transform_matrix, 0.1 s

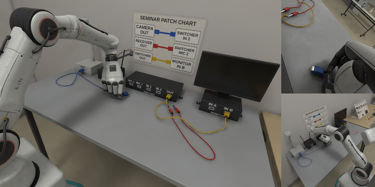R 607 1 -3, 6 -5 -100, -73 -69 -1, 0, tips 24 56 155, 27 74 156, 10 64 89, -14 61 79, -31 60 72. Base. Camera 40 -487 467, 73 45 -51, 56 -83 6
matrix: 0.684 -0.727 0.059 0.607 -0.726 -0.686 -0.048 0.001 0.076 -0.010 -0.997 -0.003; gripper: 0.000; thumb: 0.024 0.056 0.155; index: 0.027 0.074 0.156; middle: 0.010 0.064 0.089; ring: -0.014 0.061 0.079; little: -0.031 0.060 0.072
base: 0.000 0.000 0.000

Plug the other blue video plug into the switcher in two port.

matrix: 0.682 -0.729 0.048 0.591 -0.728 -0.684 -0.052 -0.004 0.071 0.000 -0.997 -0.005; thumb: 0.025 0.065 0.151; index: 0.027 0.068 0.153; middle: 0.009 0.064 0.089; ring: -0.014 0.060 0.080; little: -0.030 0.059 0.072
